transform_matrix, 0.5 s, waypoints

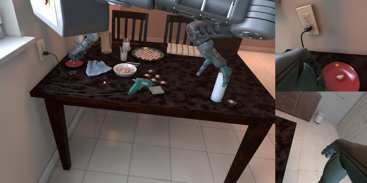R 486 -292 232, 1 3 -100, 35 -94 -2, 96, tips 15 -12 123, 21 106 124, 4 106 125, -13 107 122. L 190 516 55, 3 31 -95, 100 -9 1, 3, tips 18 -31 106, 19 -54 108, 7 -44 68, -10 -41 60. Base. Camera -262 -703 649, 53 65 -55, 80 -60 6
right matrix: 0.937 0.349 0.014 0.486 0.348 -0.937 0.029 -0.292 0.023 -0.023 -0.999 0.232; gripper: 0.096; thumb: 0.015 -0.012 0.123; index: 0.021 0.106 0.124; middle: 0.004 0.106 0.125; ring: -0.013 0.107 0.122
left matrix: 0.081 0.996 0.032 0.190 0.948 -0.087 0.305 0.516 0.307 0.006 -0.952 0.055; gripper: 0.003; thumb: 0.018 -0.031 0.106; index: 0.019 -0.054 0.108; middle: 0.007 -0.044 0.068; ring: -0.010 -0.041 0.060
base: 0.000 0.000 0.000

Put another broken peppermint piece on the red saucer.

right matrix: 0.937 0.349 0.014 0.486 0.348 -0.937 0.029 -0.293 0.024 -0.022 -0.999 0.232
left matrix: 0.081 0.996 0.033 0.189 0.948 -0.088 0.307 0.531 0.309 0.006 -0.951 0.038; gripper: 0.000; thumb: 0.018 -0.033 0.105; index: 0.019 -0.051 0.106; ring: -0.010 -0.041 0.061
